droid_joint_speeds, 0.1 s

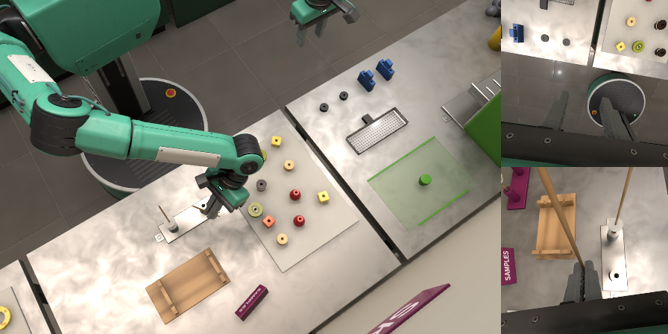R joints 111 -1 -128 69 -75 94 146, 672 -73 929, 4 -57 -82, -100 -5 -1, 3. L joints 124 61 -101 103 111 -105 -142, 522 360 1122, 0 0 -100, -10 -99 0, 45. Torso joints 554. Base. Camera 956 -197 1936, -29 26 -92, 63 78 2

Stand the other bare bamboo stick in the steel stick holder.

[-0.03, -0.35, -0.22, -0.17, -0.11, 0.37, -0.06, 1.00, 0.00, -0.01, 0.00, 0.00, 0.00, 0.00, 0.01, 0.59, 0.000, 0.000, 0.000, 0.00]
